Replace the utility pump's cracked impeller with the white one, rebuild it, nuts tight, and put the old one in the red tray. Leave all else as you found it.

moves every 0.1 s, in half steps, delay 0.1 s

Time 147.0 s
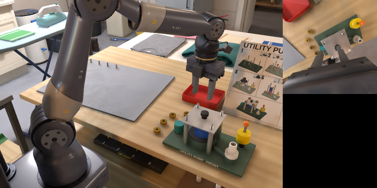C532 R546615431501600500574499433046e471529405

R506520464499480501500
R502530483497488500500
R500528494
hold
hold
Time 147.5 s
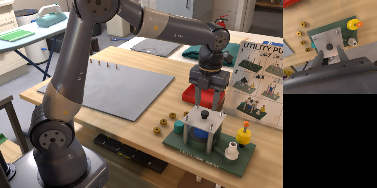C532 R548621425501600500583499444046e473529402

hold
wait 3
R499516501
R497532500
R497538500
R499534499
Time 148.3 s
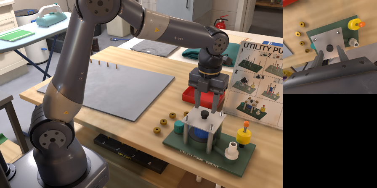C532 R547624425501600499583499444046e474530403

R500528500
R500520500
R499510499
hold
hold
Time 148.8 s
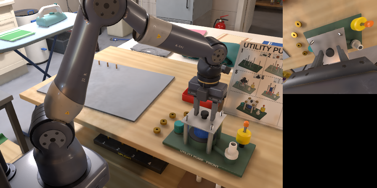C532 R547631425501600499583499444046e477531404

R499498501501500499460
R499498501501500499460
R499500499500500500460
R499500499
hold
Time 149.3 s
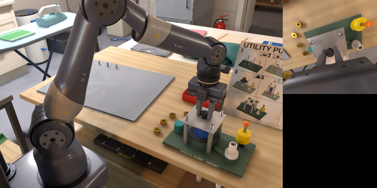C532 R547631425502600500583498444025e476531404

hold
hold
hold
hold
R500488500
R500472500
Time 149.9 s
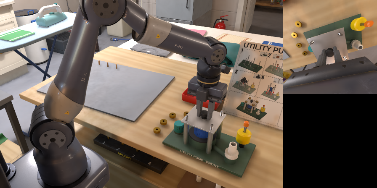C532 R547631425502600500583498444025e476531404

R499452501
R493442505
R478448518
R460466534
R436488555
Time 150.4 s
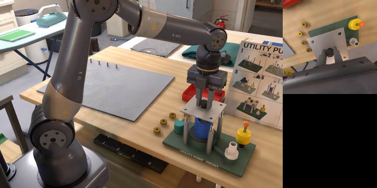C532 R545620427502600500583499444025e471528403

R417502573
R409510582
R407514580
R408522579
R413532577
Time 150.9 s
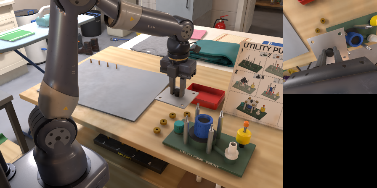C532 R524620446502600499583498444025e459524406

R414542576
R417548573
R415552574
R415554574
R418554571
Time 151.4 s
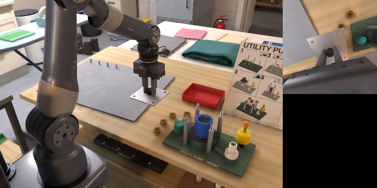C532 R500632466502600500583498444025e455525415

R421554571
R428558564
R441560552
R465556533
R485546513
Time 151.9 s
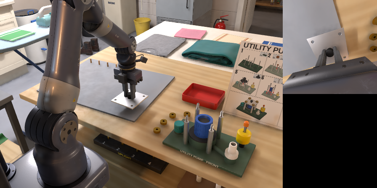C532 R480648484502600500583498444025e453530430

R497534503
R501522499
R501512499501500501500
hold
hold
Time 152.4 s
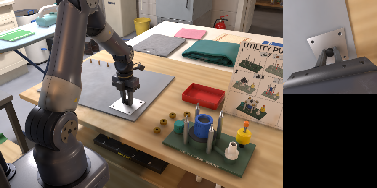C532 R478656486501600500583499444025e455534436

R500502497500500500521
hold
hold
hold
R501494499
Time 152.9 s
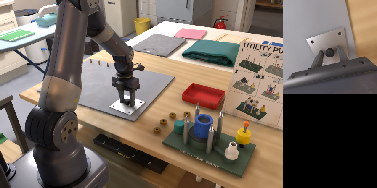C532 R478657486501600500583499444046e455534436

R500474500
R501450499
R511440488
R524440476
R548446457
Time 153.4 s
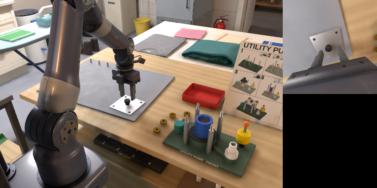C532 R480647485501600500583499444046e453531431

R567450439500500500530
R578456430
R580460427
R583462424
R582464426
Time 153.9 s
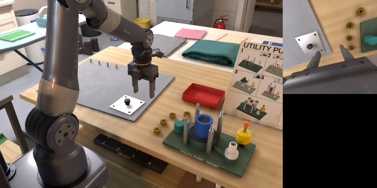C532 R499634468501600501583500444070e455526417

R582462426
R583462424
R585466426
R586470424
R585474423
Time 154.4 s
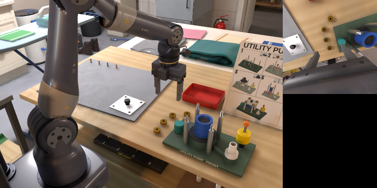C532 R522625448501600501583499444076e459525408

R583476424
R582482426
R576490432
R560504447
R542518463
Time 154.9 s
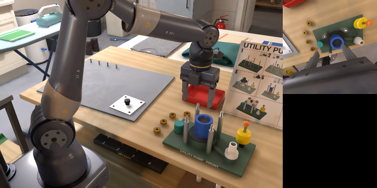C532 R543620428501600500583499444076e468527403

R520530481
R507532493
R499522499
hold
hold
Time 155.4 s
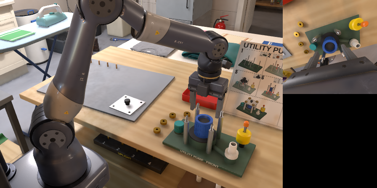C532 R547626425501600500583499444076e475530403

R500498500
hold
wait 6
R500520500
R500542500
R499552499
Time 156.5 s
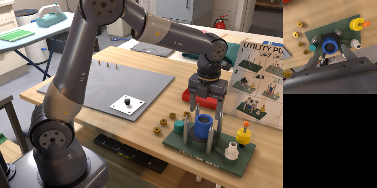C532 R547629425501600500583499444076e475530403

R499550499
R499538499
R500528500
hold
R499502499
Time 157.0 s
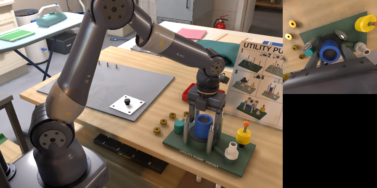C532 R548640425501600500583499444076e480533405

hold
R499500499500500500460
R500500500500500500460
R499500501500500500460
R497498500500500500460
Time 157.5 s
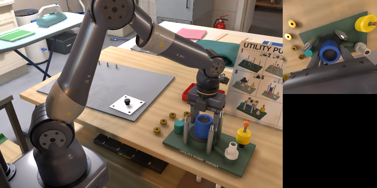C532 R548640425501600500583499444060e481533405

R499498499500500500460
R499498499500500500490
R499498499500500500490
R499498499500500500490
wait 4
R500486500
R500470500
R500444500
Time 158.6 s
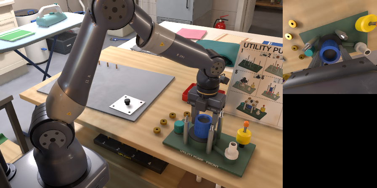C532 R547640425501600500583499444058e480533405

R499420499
R499402499
R499404501
R495422512
R491450527
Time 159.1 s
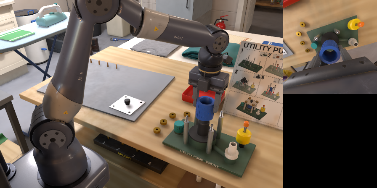C532 R547619425501600500583499444058e472529402

R482472555
R472490580
R465504601
R465516606
R465530603
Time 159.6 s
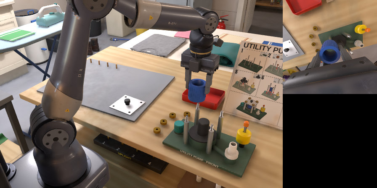C532 R542614442501600500583499444058e469528408

R465544601
R466560593
R471570585
R474576579
R475576575
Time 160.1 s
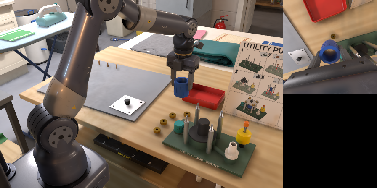C532 R533628469501600500583499444058e472534421

R476578565
R482572549
R490560526
R496540507
R499526499
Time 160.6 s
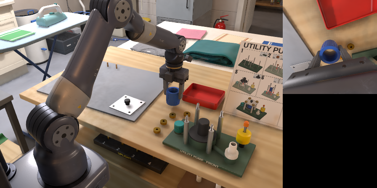C532 R528648485501600500583499444058e478543434

R499518499
R500510497
hold
hold
R500502497500500500518
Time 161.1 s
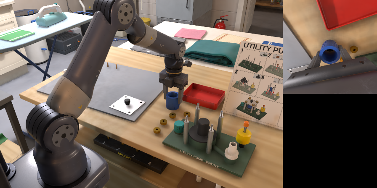C532 R527653485501600500583499444058e479545436

hold
hold
hold
R499484499
R499458499
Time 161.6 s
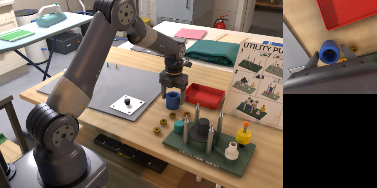C532 R527653484501600500583499444076e479545436

R500438494
R504432487
R511432467
R520434437
R529436412500500500480
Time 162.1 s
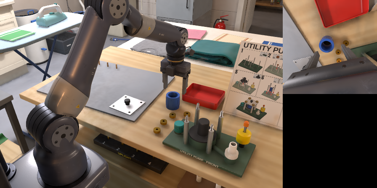C532 R529637480501600500583499444076e475539430

R531444401
R532452397
R534460392
R535470394
R536476389
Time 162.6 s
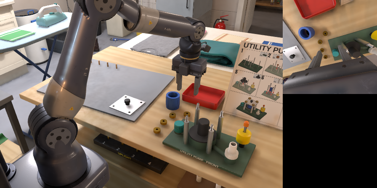C532 R538624452501600501583499444056e472531414

R534484395
R533492400
R525508420
R516524444
R509536470
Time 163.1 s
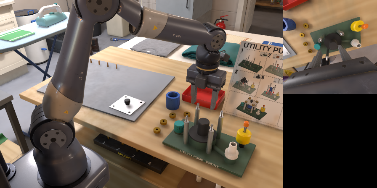C532 R547622427501600501583500444056e473529404

R502540489
R499530499
R499514501
hold
hold
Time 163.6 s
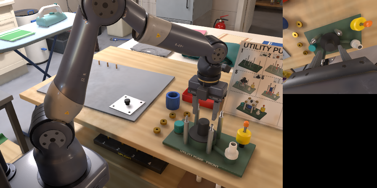C532 R547630425501600500583499444056e476531403

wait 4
R499518499
R499538499
R500546500
R500542500
R499534499
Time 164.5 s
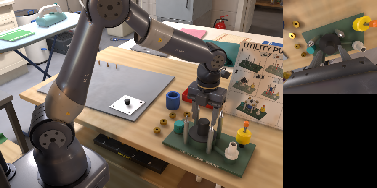C532 R548636425501600500583499444056e479532404

R499524499
R499512499
hold
hold
R500498500500500500460
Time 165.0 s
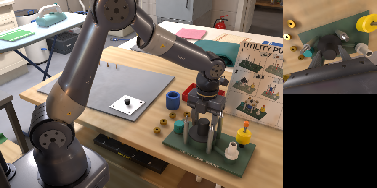C532 R547642425501600500583499444056e482534405

R500498500500500500460
R499500499500500500460
R499500499500500500460
R499500499500500500490
R499500499500500500490
